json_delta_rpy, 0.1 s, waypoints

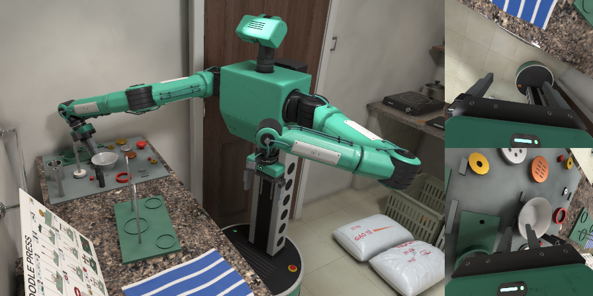R 589 -497 60, -14 48 -87, -24 83 50, 30. L 448 317 188, 0 0 -100, 0 -100 0, 110. Base. Camera 1179 808 814, -65 -59 -47, -69 73 3

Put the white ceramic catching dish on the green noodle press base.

{"right": {"position": {"x": -2.6, "y": 8.6, "z": -14.0}, "rotation": {"roll": 0.0, "pitch": 0.1, "yaw": 0.0}}, "left": {"position": {"x": 0.0, "y": 0.0, "z": 0.6}, "rotation": {"roll": 0.0, "pitch": -0.1, "yaw": 0.0}}}
